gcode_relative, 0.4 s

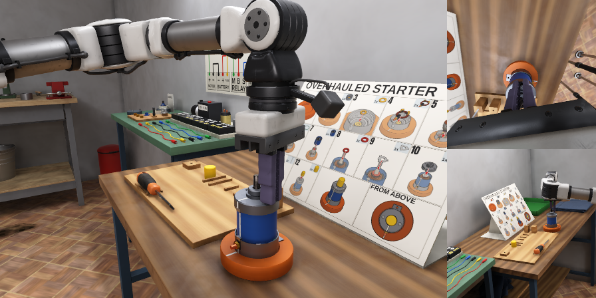R 600 -353 124, 0 -1 -100, -100 -3 0, 7. Camera 241 -568 298, 74 63 -25, 64 -77 -2

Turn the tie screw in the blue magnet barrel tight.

G91 G1 X-4.7 Y3.4 Z-0.1 A0.0 B-0.1 C-47.6 S17.5
